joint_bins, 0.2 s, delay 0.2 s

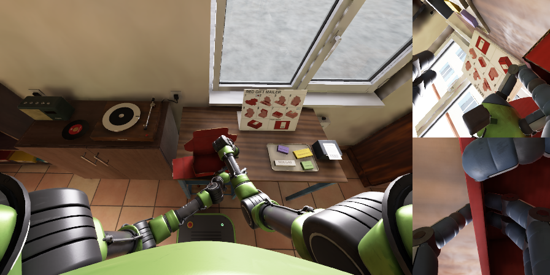R joints -19 8 76 -39 -93 -78, 497 -149 39, 1 0 -100, -14 99 0, 5, tips 0 -12 145, 12 11 145, -12 10 145. L joints -56 -9 88 -45 -44 -8, 409 -175 114, 53 -80 -29, 54 58 -61, 92, tips 0 51 146, 12 -58 147, -12 -57 147. Torso joints 714. Base. Head 0 58. Camera 98 1 946, 53 0 -85, 0 -100 0

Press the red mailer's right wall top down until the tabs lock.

128 127 129 128 128 128 0 128 128 128 128 128 127 128 127 127 127 125 141 133 120 121 255 128 126 129 128 124 127 128 125 127 128 128 128 128 128 128
